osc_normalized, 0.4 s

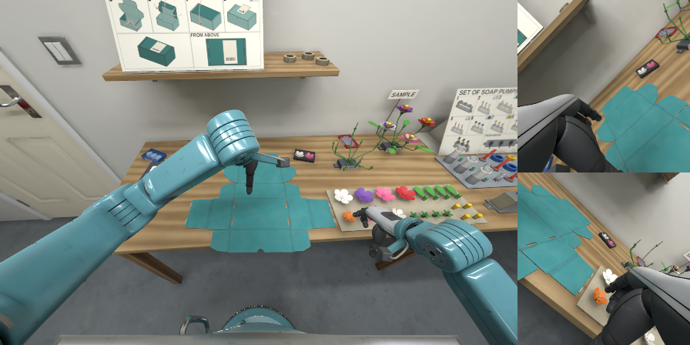R 356 -310 90, 0 0 -100, 100 0 0, 82, tips 15 -12 123, 18 105 124, 5 66 113. L 472 25 222, 0 0 -100, -100 0 0, 72, tips 15 12 123, 15 -105 124, 6 -44 74. Base. Head 0 48. Camera 146 0 585, 67 0 -74, 0 -100 0

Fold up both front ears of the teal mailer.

[0.000, 0.000, 0.000, 0.000, 0.000, 0.000, -0.50, 0.000, 0.000, 0.000, -0.006, 0.000, 0.000, 0.003, -0.038, -0.104, 0.000, 0.000, 0.000, 0.000, 0.000, 0.000, -0.50, 0.000, 0.000, 0.000, 0.000, 0.000, 0.000, 0.000, 0.000, 0.000, 0.000, 0.000, 0.000, 0.000, 0.000]
